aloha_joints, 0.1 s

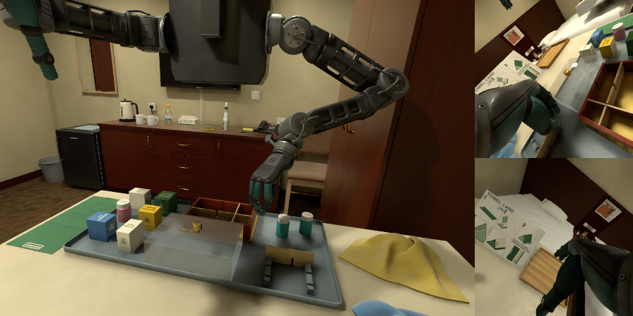R joints 90 33 -83 94 -122 79 -118, 629 -92 1212, 0 0 -100, 100 0 0, 96, tips 15 -12 123, 21 106 124, 4 106 125, -13 107 122. L joints -15 66 -35 134 7 -42 38, 333 210 916, 11 4 -99, -84 53 -8, 12, tips 15 -33 124, 24 -60 125, 7 -60 126, -10 -41 66. Torso joints 489. Camera 862 239 1204, -94 -18 -30, -20 98 4
[-0.262, 1.151, -0.607, 2.335, 0.124, -0.732, 0.659, 0.13, 0.015, -0.033, 0.124, 0.024, -0.060, 0.125, 0.007, -0.060, 0.126, -0.010, -0.041, 0.066, 1.569, 0.571, -1.451, 1.638, -2.130, 1.375, -2.052, 1.00, 0.015, -0.012, 0.123, 0.021, 0.106, 0.124, 0.004, 0.106, 0.125, -0.013, 0.107, 0.122, 0.489]

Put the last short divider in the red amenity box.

[-0.292, 1.102, -0.543, 2.318, 0.092, -0.806, 0.775, 0.12, 0.015, -0.033, 0.124, 0.024, -0.060, 0.125, 0.007, -0.060, 0.126, -0.010, -0.041, 0.066, 1.570, 0.571, -1.451, 1.638, -2.131, 1.375, -2.052, 1.00, 0.015, -0.012, 0.123, 0.021, 0.106, 0.124, 0.004, 0.106, 0.125, -0.013, 0.107, 0.122, 0.489]
